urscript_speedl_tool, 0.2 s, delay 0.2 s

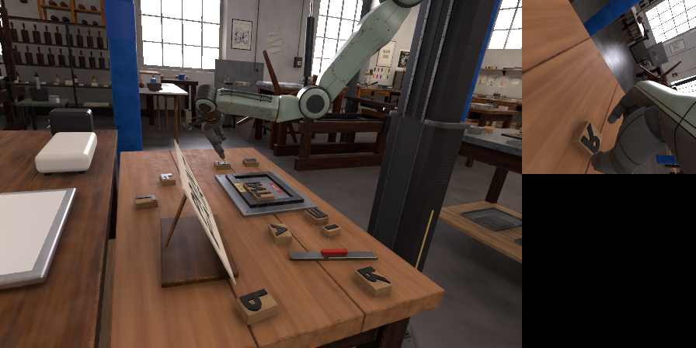R -139 332 1158, 38 91 16, -35 -2 94, 36, tips 20 18 149, 19 94 150, 8 52 90, -13 48 79. Base. Camera 403, 3 34 94, 100 -8 0

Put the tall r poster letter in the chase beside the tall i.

speedl(in_tool([0.002, 0.014, 0.069, -0.03, 0.00, -0.07]), a=5)
rq_move(174)
set_thumb([0.000, 0.000, 0.000])
set_index([0.000, 0.000, 0.000])
set_middle([0.000, 0.000, 0.000])
set_ring([0.000, 0.000, 0.000])
set_base([0.000, 0.000, 0.00])
